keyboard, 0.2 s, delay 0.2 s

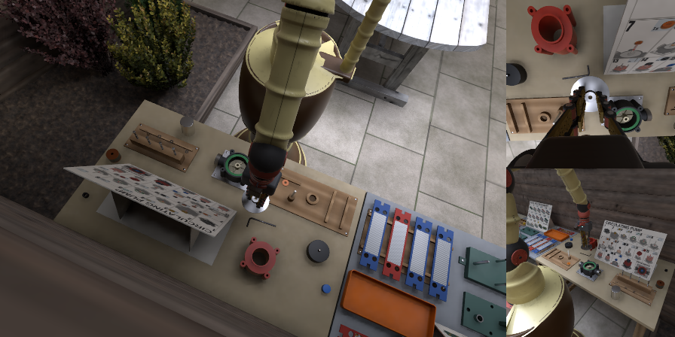R 78 824 284, 0 100 -1, -92 1 39, 22. Base. Camera 1756, 8 91 42, 100 -8 0

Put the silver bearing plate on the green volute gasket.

> a17 f12 w45 x9
